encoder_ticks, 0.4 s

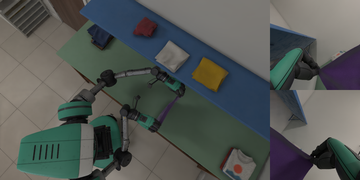R joints 63 -18 -56 91 -60 -115 53, 541 42 254, 58 -43 -69, 55 -42 72, 0, tips 17 42 125, 22 54 127, 5 46 125, -12 47 122, -28 48 110. L joints 74 44 -36 73 112 -47 -49, 714 197 261, 47 -54 -70, -46 53 -71, 0, tips 11 -39 125, 20 -46 124, 4 -50 127, -13 -47 121, -28 -49 109. Torso joints 168. Base. Camera 398 17 1219, 4 27 -96, 98 -17 0
2760,1849,1406,3087,1371,740,2649,0,17,42,125,22,54,127,5,46,125,-12,47,122,-28,48,110,2886,2544,1644,2880,3321,1515,1494,0,11,-39,125,20,-46,124,4,-50,127,-13,-47,121,-28,-49,109,168,0,0,2048

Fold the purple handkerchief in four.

2783,1926,1388,3102,1451,741,2699,0,17,56,120,21,42,122,5,43,124,-12,48,122,-28,48,110,2898,2486,1627,2822,3307,1532,1461,0,17,-56,119,20,-40,121,5,-43,123,-13,-47,121,-28,-50,109,167,0,0,2048
